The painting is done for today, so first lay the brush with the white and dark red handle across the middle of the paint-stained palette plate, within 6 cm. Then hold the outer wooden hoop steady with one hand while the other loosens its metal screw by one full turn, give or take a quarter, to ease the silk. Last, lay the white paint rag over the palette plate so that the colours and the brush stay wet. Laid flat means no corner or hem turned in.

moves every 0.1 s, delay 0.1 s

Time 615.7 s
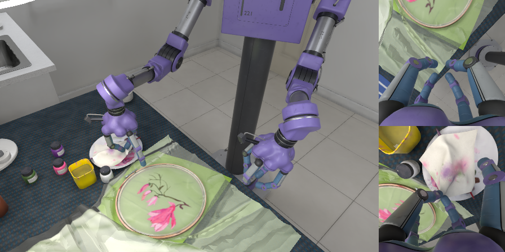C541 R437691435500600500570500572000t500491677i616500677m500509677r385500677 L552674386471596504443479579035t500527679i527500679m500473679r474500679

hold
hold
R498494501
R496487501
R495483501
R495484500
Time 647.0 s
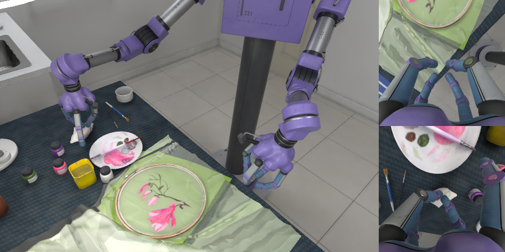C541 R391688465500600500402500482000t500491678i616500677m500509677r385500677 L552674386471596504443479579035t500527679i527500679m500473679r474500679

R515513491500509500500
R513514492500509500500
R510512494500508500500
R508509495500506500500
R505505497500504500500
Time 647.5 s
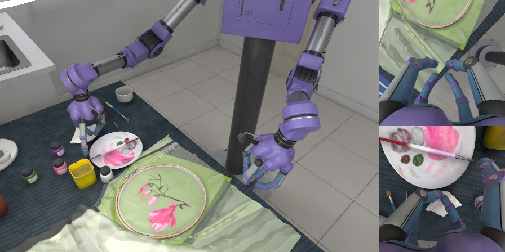C541 R399694461500600500400500499000t500491678i616500677m500509677r385500677 L552674386471596504443479579035t500527679i527500679m500473679r474500679

hold
R500500500
hold
R500500500499499500500
R500500500499497500500
R500500500499495500500
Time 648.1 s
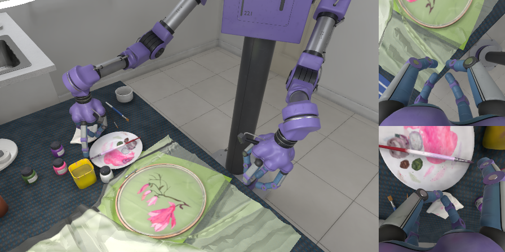C541 R400696460500600500400500502000t500491678i616500677m500509677r385500677 L552674386471596504443479579035t500527679i527500679m500473679r474500679

R501500499499491499500
R501500499498487499500
R501500499497484499500
R501501500497482499500
R501501500497482498500
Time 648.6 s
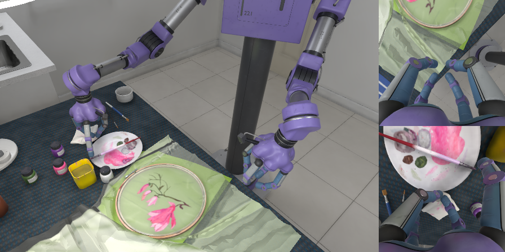C541 R400696459501600497402501483000t500491678i616500677m500509677r385500677 L552674386471596504443479579035t500527679i527500679m500473679r474500679

R502501499497482498500
R502501499497482499500
R502501499497482499500
R501501499497482498500
R501501499497483498500
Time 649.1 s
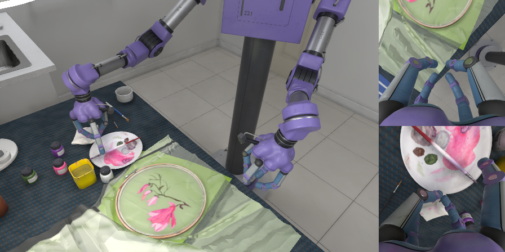C541 R401696459505600493413501450000t500491678i616500677m500509677r385500677 L552674386471596504443479579035t500527679i527500679m500473679r474500679

R501500499497485499500
R501500500498488500500
R500501500499493500500
R500501500500496499500
hold
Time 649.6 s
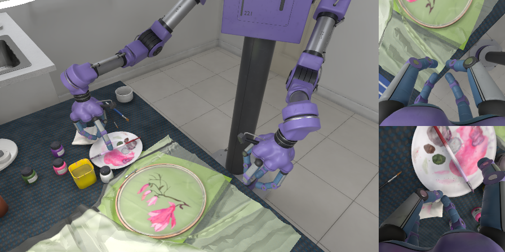C541 R402697458509599490428500431000t500491678i616500677m500509677r385500677 L552674386471596504443479579035t500527679i527500679m500473679r474500679

hold
hold
hold
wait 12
R500500500496504497500
R500501501493509494500
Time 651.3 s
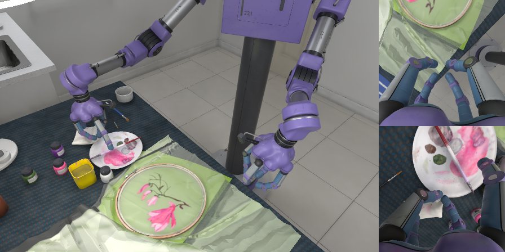C541 R402697458510599490429500430000t500491678i616500677m500509677r385500677 L552674386471596504443479579035t500527679i527500679m500473679r474500679

R499501502492509493500
R499500500492506493500
R499500500493504494500
R499500501494503496500
R500500501497503498500
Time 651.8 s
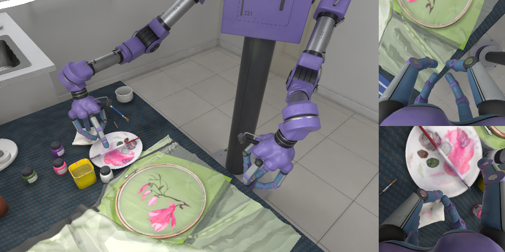C541 R402697458519595475420500439000t500491678i616500677m500509677r385500677 L552674386471596504443479579035t500527679i527500679m500473679r474500679

R501500500499505499500
R501500500499508500500
R500501501500510500500
R500500501500512500500
R500500500500514500500
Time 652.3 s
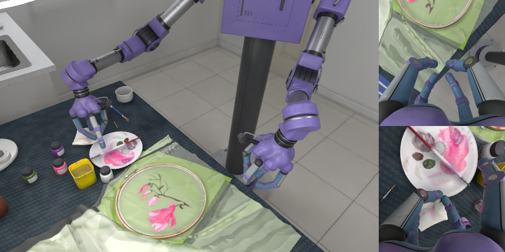C541 R402697458516594471413500450000t500491678i616500677m500509677r385500677 L552674386471596504443479579035t500527679i527500679m500473679r474500679

R501500500499514500500
R501500500499514500500
R501500500500514500500
R500501500500514500500
R500500500499514499500
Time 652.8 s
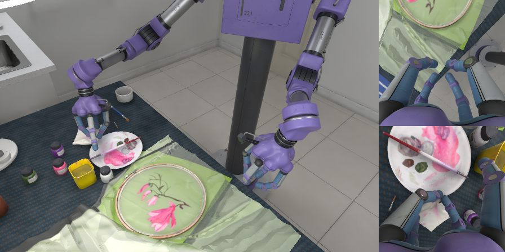C541 R402697458508594468403499475000t500491678i616500677m500509677r385500677 L552674386471596504443479579035t500527679i527500679m500473679r474500679

R500500501500514500500m500483489
R501500500500513500500
R501500499501512500500
R500500500504512500500
R500500499508511500500
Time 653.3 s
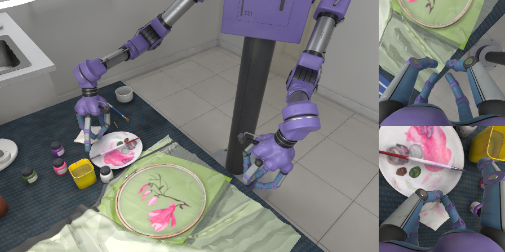C541 R402697458500595468400500499000t500490678i616500677m500509677r385500677 L552674386471596504443479579035t500527679i527500679m500473679r474500679

R501500498511511499500
R501500498513511499500
R500500498514509499500
R500500498513506499500
R500499499509503499500
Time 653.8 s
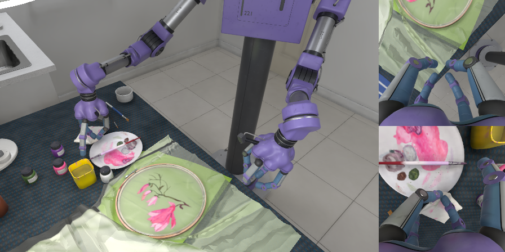C541 R402697458498599489402500518000t500490678i616500677m500509677r385500677 L552674386471596504443479579035t500527679i527500679m500473679r474500679

hold
R500500500
hold
R500500500500499500500
R500500500499493500500
R500500500498487500500
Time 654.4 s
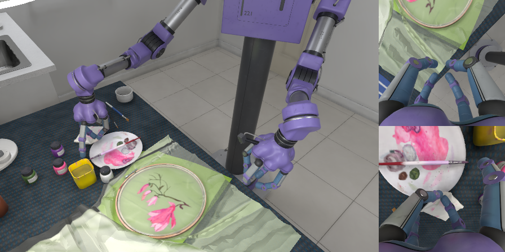C541 R402697458499600494402500519000t500490678i616500677m500509677r385500677 L552674386471596504443479579035t500527679i527500679m500473679r474500679

R500500501496484500500
R500500501494484500500
R500500501492485500500
R499500501490486499500
R499500501489489498500
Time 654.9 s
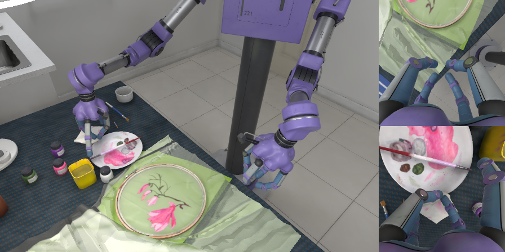C541 R402697458501599485400499492000t500490678i616500677m500509677r385500677 L552674386471596504443479579035t500527679i527500679m500473679r474500679

R499500502489494498500
R500500501490498498500
R500501501492500498500
R500501500495503499500
R500500500498506500500
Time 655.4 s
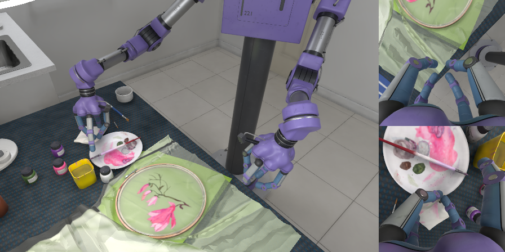C541 R402697458505595468402499482000t500490678i616500677m500509677r385500677 L552674386471596504443479579035t500527679i527500679m500473679r474500679

R500500500500509500500
R501500500500511499500
R501500500500512499500
R500500501500513500500
R501500500500514500500
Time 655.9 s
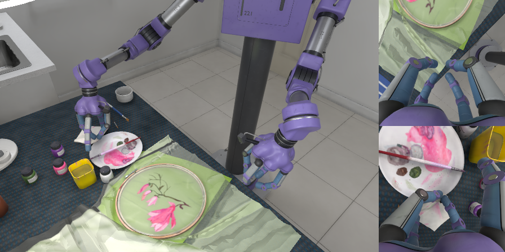C541 R402697458501594467400500498000t500490678i616500677m500509677r385500677 L552674386471596504443479579035t500527679i527500679m500473679r474500679

R501500500500514500500
R501500500500513500500
R500501500500512500500
R500500499501511500500
R501500499503510500500
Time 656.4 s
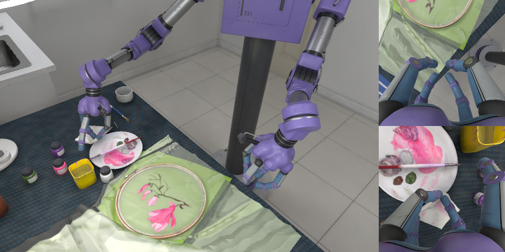C541 R402697458493594468403500523000t500490678i616500677m500509677r385500677 L552674386471596504443479579035t500527679i527500679m500473679r474500679

R500500499506509498500
R499500499509509497500
R500499498511508496500
R500500498512507496500
R500500498512505495500
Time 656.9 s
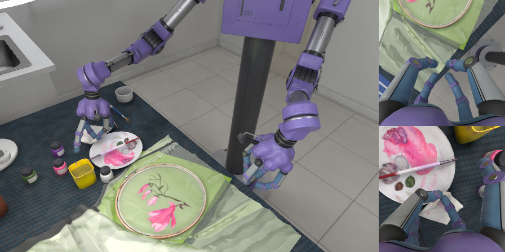C541 R402697458492598481408500539000t500490678i616500677m500509677r385500677 L552674386471596504443479579035t500527679i527500679m500473679r474500679

R500500499511503495500
R500499499507502497500
hold
R500500500501500501500
hold
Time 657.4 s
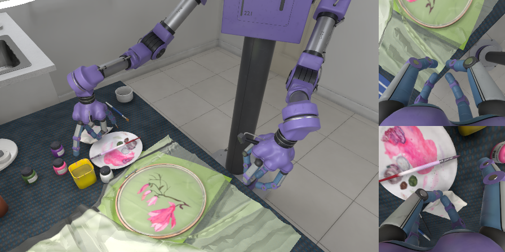C541 R402697458498600496410500544000t500490678i616500677m499509677r385500677 L552674386471596504443479579035t500527679i527500679m500473679r474500679

R500500500
R500500500500499500500
R500500500499493500500
R500500500499487500500
R500500501499484500500
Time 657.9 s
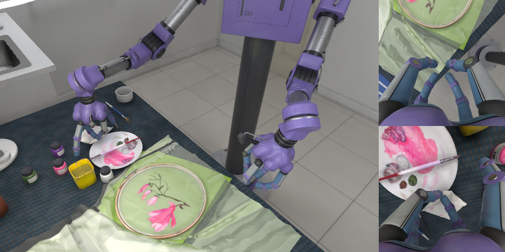C541 R402697458498600496408500540000t500490678i616500677m499509677r385500677 L552674386471596504443479579035t500527679i527500679m500473679r474500679

R500500501499483500500
R499500501499482500500
R499500500499482500500
R500500500499483500500
R500500500499483500500
